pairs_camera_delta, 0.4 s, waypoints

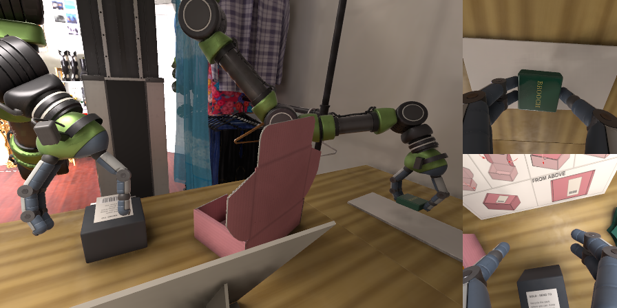R -222 90 343, 15 99 -2, -94 14 -32, 89, tips 0 -54 146, 12 53 147, -12 53 147. L 518 131 644, -3 95 30, 47 28 -84, 53, tips 0 34 145, 12 -36 146, -12 -36 146. Base. Camera 1174, 4 -95 -32

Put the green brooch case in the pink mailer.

R: position x=+0 y=+0 z=+0 rotation rx=+0.0 ry=+0.0 rz=-0.1 grip=+1 thumb thumb_x=+0 thumb_y=+0 thumb_z=+0 index index_x=+0 index_y=+0 index_z=+0 middle middle_x=+0 middle_y=+0 middle_z=+0 | L: position x=-148 y=-88 z=+57 rotation rx=-14.2 ry=+6.0 rz=-2.2 grip=-14 thumb thumb_x=+0 thumb_y=-8 thumb_z=-1 index index_x=+0 index_y=+8 index_z=-1 middle middle_x=+0 middle_y=+9 middle_z=-1 | base forward=+0 left=+0 turn_left=+0.0
